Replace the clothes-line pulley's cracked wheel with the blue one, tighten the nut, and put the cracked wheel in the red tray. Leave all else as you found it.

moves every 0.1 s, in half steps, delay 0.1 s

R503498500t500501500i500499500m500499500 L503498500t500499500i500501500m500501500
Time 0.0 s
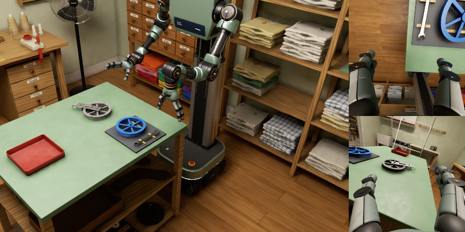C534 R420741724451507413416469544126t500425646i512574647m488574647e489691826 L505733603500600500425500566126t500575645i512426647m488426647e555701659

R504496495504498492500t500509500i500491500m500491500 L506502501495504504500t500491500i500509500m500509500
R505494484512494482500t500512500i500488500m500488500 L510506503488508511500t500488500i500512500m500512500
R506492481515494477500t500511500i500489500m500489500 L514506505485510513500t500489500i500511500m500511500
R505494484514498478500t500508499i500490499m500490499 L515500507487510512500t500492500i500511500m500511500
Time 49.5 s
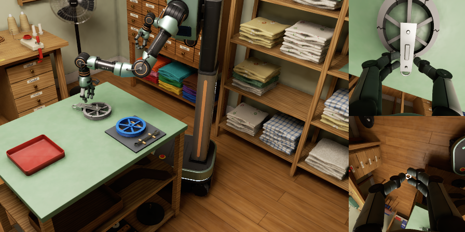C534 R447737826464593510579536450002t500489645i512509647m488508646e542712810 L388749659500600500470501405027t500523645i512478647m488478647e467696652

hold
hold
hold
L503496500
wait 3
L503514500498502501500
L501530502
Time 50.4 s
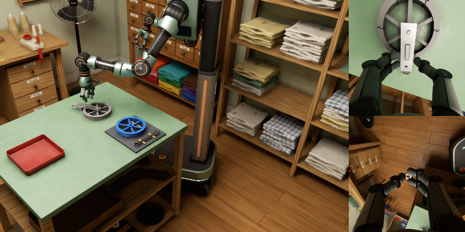C534 R447737826464593510579536450002t500489645i512509647m488508646e542712810 L388749659500600500470500405027t500523645i512478647m488478647e467696651

L501540502
L501538502
L503532500
L503520500
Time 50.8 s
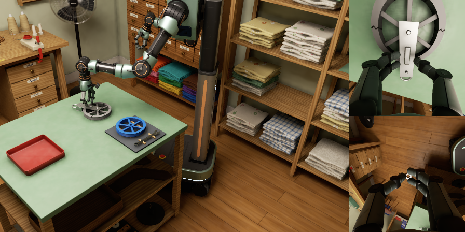C534 R447737826464593510579536450002t500489645i512509647m488508646e542712810 L388756659500600500469500405027t500523645i512478647m488478647e467698654

L503508500
hold
hold
Lt500496500i500504500m500504500
Li500505500m500505500
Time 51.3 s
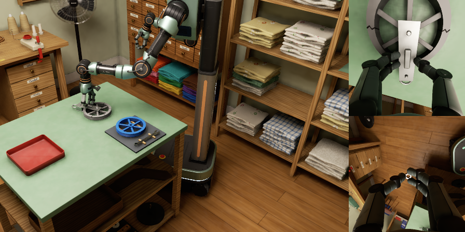C534 R447737826464593510579536450002t500489645i512509647m488508646e542712810 L388759659500600500469500405027t500523645i512478647m488478647e468698654

Lt500496500i500505500m500505500
Lt500496500i500499500m500502500
Lt500496499i500504499m500504499
L502500499t500492497i500507497m500507497
L503502500t500495498i500505498m500505498
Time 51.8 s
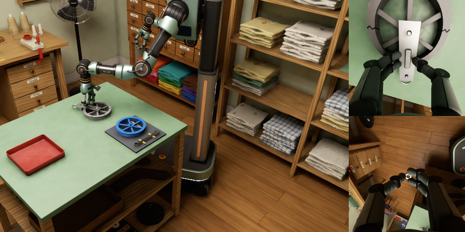C534 R447737826464593510579536450002t500489645i512509647m488508646e542712810 L388759659500600500469500405021t500519646i512481647m488481647e468698654

Li500505498m500505498
Lt500496498i500505498
Lt500494498i500507498m500507498
L502502499t500493498
hold
Lt500491497i500509497m500509497
hold
Lt500490496i500510497m500510497
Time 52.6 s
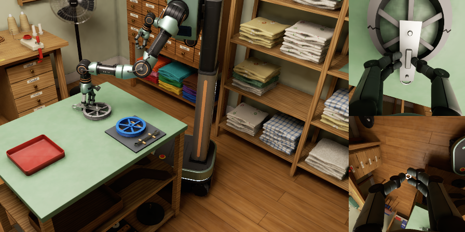C534 R447737826464593510579536450002t500489645i512509647m488508646e542712810 L388759659500600500469500405018t500517645i512482646m488482647e467698655

hold
Lt500488495i500511496m500511496
L502498499
L503478500t500487495i500513496m500513496
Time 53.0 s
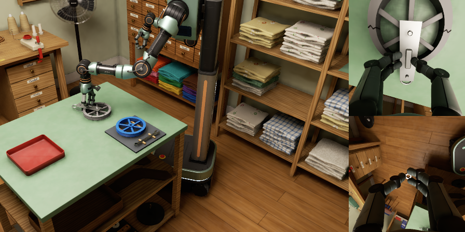C534 R447737826464593510579536450002t500489645i512509647m488508646e542712810 L388759659500600500469500405017t500517644i512482646m488482647e467698655

L506452501
L520434510500504500500t500490496i500509497m500509497
L541430520500510500500t500494498i500506498m500507498
L554452527500512500500t500506506i500497504m500497504
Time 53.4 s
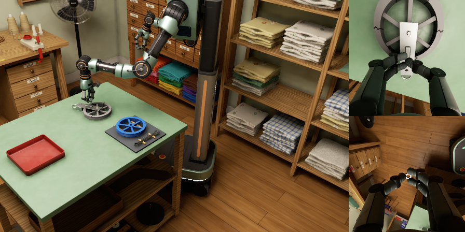C534 R447737826464593510579536450002t500489645i512509647m488508646e542712810 L389752659500600500469500405000t500504640i512494643m488494643e469698652

L537478517i500497504m500497504
L515496507t500504505i500499503m500499503
Lt500498502i500503501m500503501
L500498500500500500500t500496500i500504500m500504500
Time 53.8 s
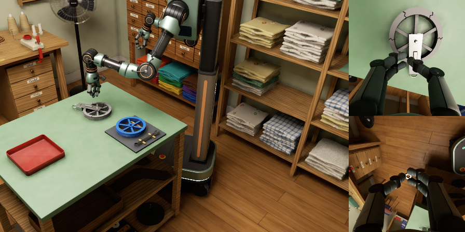C534 R447737826464593510579536450002t500489645i512509647m488508646e542712810 L396745663499600499464499407001t500510645i512492646m488492647e474699649

L488500494500498500500t500499500i500501500m500501500
L474506484500494500500t500507500i500493500m500493500
L462512481500492500500t500513500i500487500m500487500
L460516482500490500500t500513500i500487500m500487500
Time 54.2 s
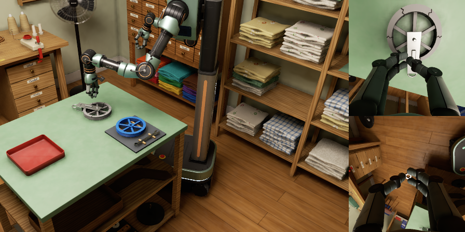C534 R447737826464593510579536450002t500489645i512509647m488508646e542712810 L394746662500600500465500406000t500508646i512493647m488493647e472698650

L473512487
hold
L502498499
hold
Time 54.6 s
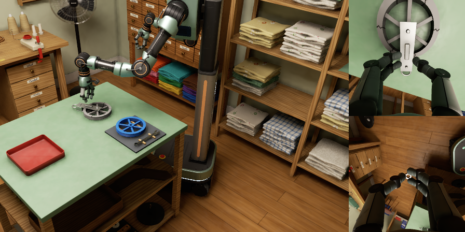C534 R447737826464593510579536450002t500489645i512509647m488508646e542712810 L387749659500600500469500405023t500521646i512481647m488481647e467696652

L503498500
hold
Ri500497499m500495498
hold
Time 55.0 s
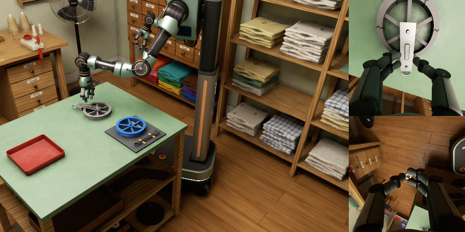C534 R447737826464593510579536450002t500489645i512509647m488508646e542712810 L388749659500600500469500405024t500521646i512480647m488480647e467697652

hold
L503514500500498500500t500498499i500501499m500502499
L503530500t500494498i500504499m500504499
L504540502503498500500t500497499i500501499m500502499
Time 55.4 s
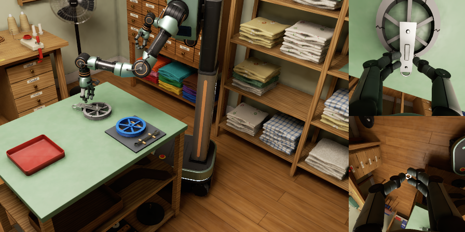C534 R447737826464593510579536450002t500489645i512509647m488508646e542712810 L388751659500600500470500405022t500520645i512481646m488481646e467697652

L501536502t500495498i500503499m500504499
L503530500t500502501i500500501m500499501
L502518499t500502501
L503508500i500499501m500498501
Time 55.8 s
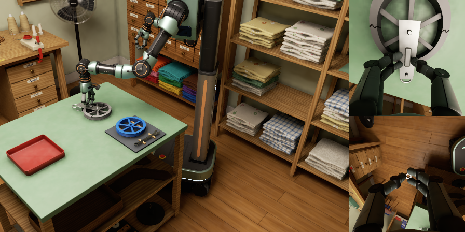C534 R447737826464593510579536450002t500489645i512509647m488508646e542712810 L388758659500600501471501404017t500517645i512483646m488483646e467698654

hold
hold
hold
L502500499t500496500i500505500m500505500
hold
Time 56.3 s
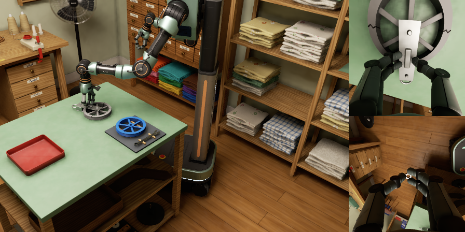C534 R447737826464593510579536450002t500489645i512509647m488508646e542712810 L388759659500600501471501404019t500519645i512482647m488483647e467698654

Lt500496500i500505500m500505500
L503502500i500505500m500505500
Lt500501500i500505500m500502500
L503502500t500496499i500503499m500504499
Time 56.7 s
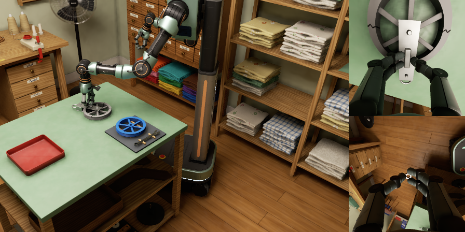C534 R447737826464593510579536450002t500489645i512509647m488508646e542712810 L388759659500600501471501404011t500516646i512487647m488487647e467698654

Lt500487494i500508496m500508496
Lt500479490i500513493m500514493
Lt500479490i500514493m500515493
hold
Li500514494
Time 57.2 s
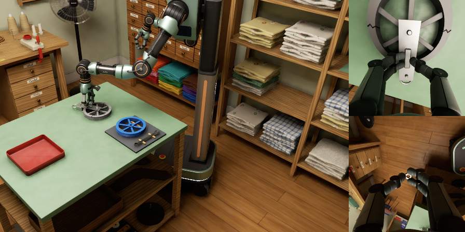C534 R447737826464593510579536450002t500489645i512509647m488508646e542712810 L388759659500600501471501404008t500514644i512489646m488489646e467698654

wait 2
L503476500
L506452501
L520430510500504500500
L544430520500510500500t500489495i500510496m500510496
L574448538500516500500m500509497
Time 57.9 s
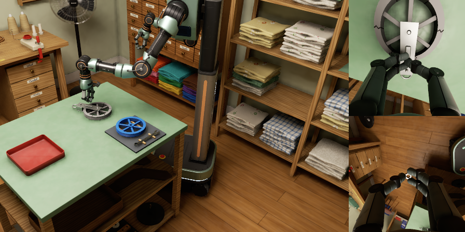C534 R447737826464593510579536450002t500489645i512509647m488508646e542712810 L389751660500600501470501405000t500502640i512496643m488497643e469697652

L598470550500522500500t500506506i500498504m500498504
L574490538m500498503
L532496517t500503504i500500502m500499502
Lt500500501m500502499
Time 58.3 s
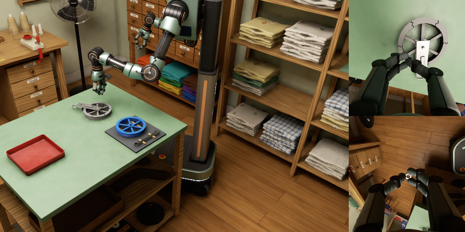C534 R447737826464593510579536450002t500489645i512509647m488508646e542712810 L405744668499600500459500409000t500506644i512495646m488495646e480701647

Lt500490495i500508496m500509496
Lt500483490i500514493m500514493
L504498499500502500500t500482489i500515492m500515493
L504498499t500489494i500508496m500509496
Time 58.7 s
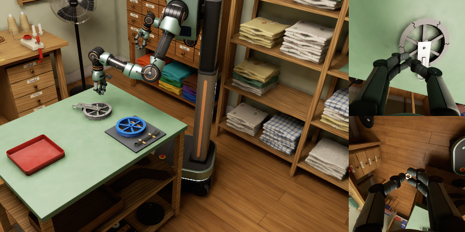C534 R447737826464593510579536450002t500489645i512509647m488508646e541712810 L404744668500600501459501409000t500504644i512498645m488498645e480701648

Lt500496499i500502499m500503499
Lt500502501i500498501m500498501
L496498498i500498501
L479500488500494500500t500506500i500494501m500494501
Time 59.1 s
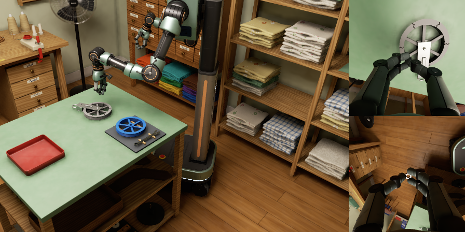C534 R447737826464593510579536450002t500489645i512509647m488508646e542712810 L405744668500600501458500409000t500505644i512497645m488498646e480701648

L458504476500490500500t500512501i500487501m500487501
L439512467500486500500t500514501i500485501m500484501
L433518465498484501500
L444520471498488501500
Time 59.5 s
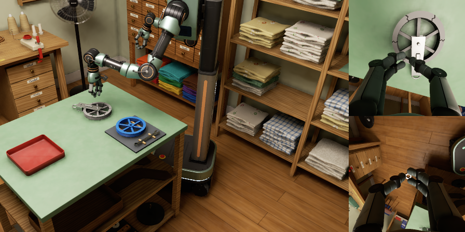C534 R447737826464593510579536450002t500489645i512509647m488508646e542712810 L397746664500600501464501407011t500516645i512487647m488487647e474699649

L462516478498492501500m500498500
L483506490
hold
hold
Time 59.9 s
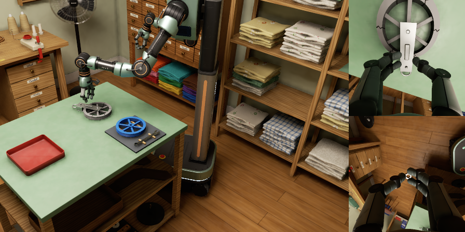C534 R447737826464593510579536450002t500489645i512509647m488508646e542712810 L388749659500600500470500405022t500520645i512481647m488481647e467696652

hold
hold
hold
hold
L503514500500498500500
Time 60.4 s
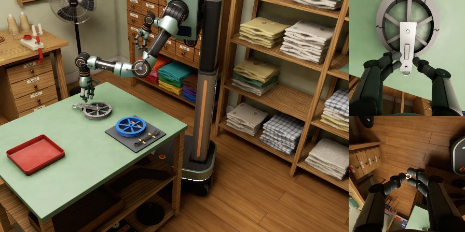C534 R447737826464593510579536450002t500489645i512509647m488508646e542712810 L388749659500600500470500405022t500520645i512481647m488481647e467697652

L503530500
L504540502
L501540502
L503530500
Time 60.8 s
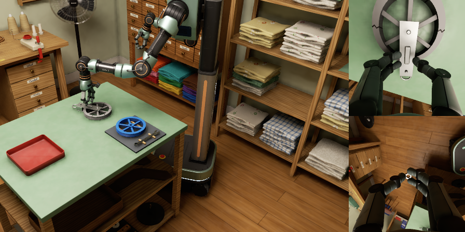C534 R447737826464593510579536450002t500489645i512509647m488508646e542712810 L388756659500600500471500404022t500520645i512481647m488481647e467697653

L503518500
L503508500
hold
hold
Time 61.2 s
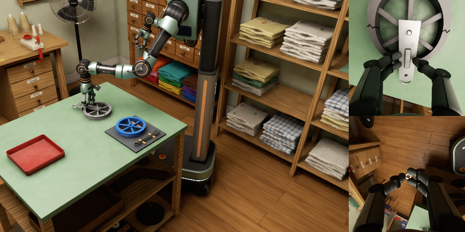C534 R447737826464593510579536450002t500489645i512509647m488508646e542712810 L388759659500600500471500404022t500520645i512481647m488481647e467698655

hold
Lt500495500i500505500m500505500
hold
Lt500498500i500505500
Lt500501499i500505500m500505500
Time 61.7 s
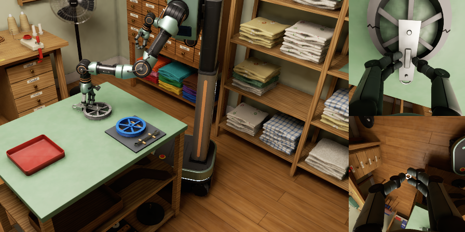C534 R447737826464593510579536450002t500489645i512509647m488508646e542712810 L388759659500600500471500404017t500519646i512484646m488484646e467698655

L503504500i500504500m500505500
Li500504500
Li500504500m500505500
Lt500499500i500504500m500499500
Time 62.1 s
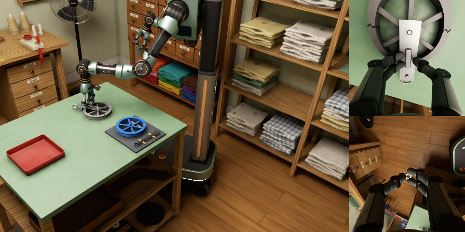C534 R447737826464593510579536450002t500489645i512509647m488508646e542712810 L388759660500600500471500404015t500521645i512488646m488489646e467698655

Lt500497499i500502499m500502499
Lt500494498i500503498m500504498
Lt500494498i500504498m500505498
Lt500494498i500505498m500505498
Lm500506498
Lt500494498i500506498
Lt500493498i500507498m500507498
Lt500492498
L502500499t500491497i500508497m500508497
L502498499
Lt500490496i500510496m500510496
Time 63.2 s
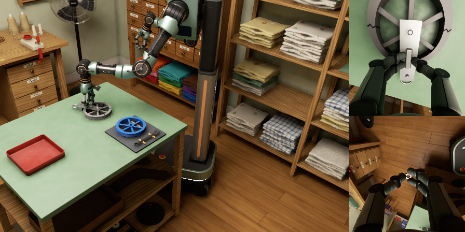C534 R447737826464593510579536450002t500489645i512509647m488508646e542712810 L388759660500600500471500404009t500517644i512490646m488491646e467698655

L502496499t500489496
Lt500488495i500511496m500511496
L502494499
L503492500t500486494i500512495m500512495
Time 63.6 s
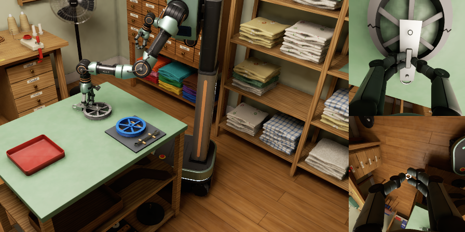C534 R447737826464593510579536450002t500489645i512509647m488508646e542712810 L388759660500600500471500404009t500517644i512491646m488491646e467698655

L501492502
Lt500484493i500513494m500513494
hold
L502500499t500491497i500509497m500509497
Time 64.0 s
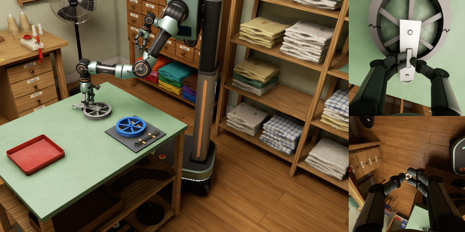C534 R447737826464593510579536450002t500489645i512509647m488508646e542712810 L388758660500600500471500404000t500511642i512494645m488494645e467698655

Li500508497m500508497
Lt500492497i500506497m500506497
Lt500500499i500497500m500497500
Lt500508502i500487502m500487502
Lt500511503i500484502m500484502
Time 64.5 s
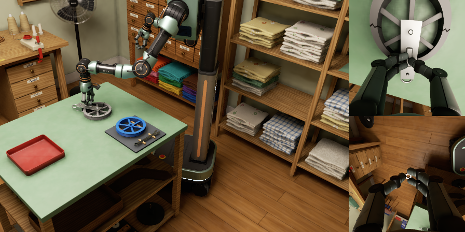C534 R447737826464593510579536450002t500489645i512509647m488508646e542712810 L387758660500600500471500404000t500511642i512495644m488495644e467698655

Lt500513504i500484502m500484502
Lt500510503i500492501m500492501
Lt500503500i500497500m500497500
Lt500499500
